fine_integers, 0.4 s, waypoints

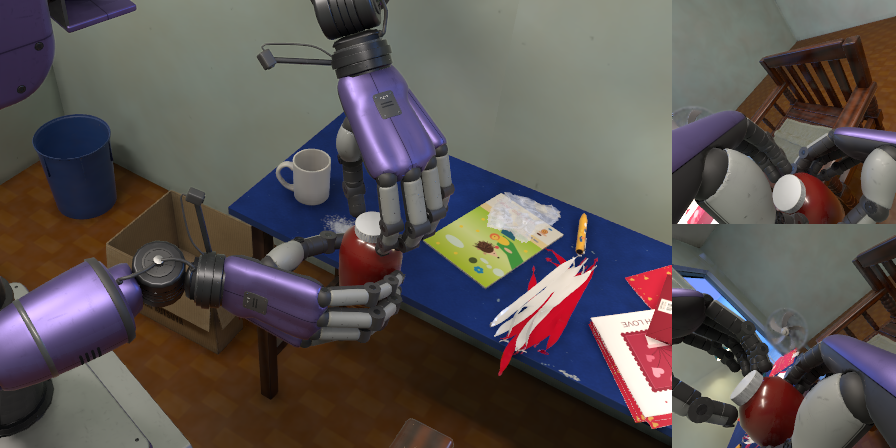R 616 494 185, 7 98 -17, 100 -7 0, 96, tips 26 22 218, 36 144 219, 6 145 219, -22 141 212, -47 153 192. L 618 501 271, 0 -1 -100, -98 20 0, 69, tips 26 -35 218, 37 -129 219, 7 -129 219, -22 -131 213, -48 -134 191. Camera 1275 -189 1132, -54 50 -67, 66 75 3
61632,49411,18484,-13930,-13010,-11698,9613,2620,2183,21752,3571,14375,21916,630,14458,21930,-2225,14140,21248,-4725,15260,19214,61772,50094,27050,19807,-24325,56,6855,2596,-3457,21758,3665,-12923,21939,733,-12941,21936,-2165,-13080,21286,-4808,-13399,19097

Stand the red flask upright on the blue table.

61633,49360,18612,-13926,-13012,-11735,8166,2937,6087,21145,3570,12324,21722,708,13211,21732,-2152,13557,21187,-4785,15518,19125,61924,50008,27043,23199,-21238,58,5367,2615,-4223,21760,3662,-12021,21939,736,-12039,21935,-2162,-12176,21283,-4807,-12499,19097
